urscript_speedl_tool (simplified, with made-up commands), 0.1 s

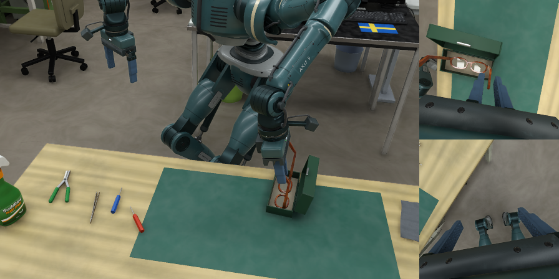R -256 587 1109, 0 100 0, -67 0 74, 110. L 183 677 752, 25 97 -6, -28 1 -96, 20. Camera 805, 1 60 80, 100 -1 0

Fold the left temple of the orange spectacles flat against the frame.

right: speedl(in_tool([0.000, 0.001, 0.000, 0.00, 0.00, 0.00]), a=5)
right: rq_move(0)
left: speedl(in_tool([0.061, 0.012, -0.059, 0.16, -0.19, 0.00]), a=5)
left: rq_move(209)
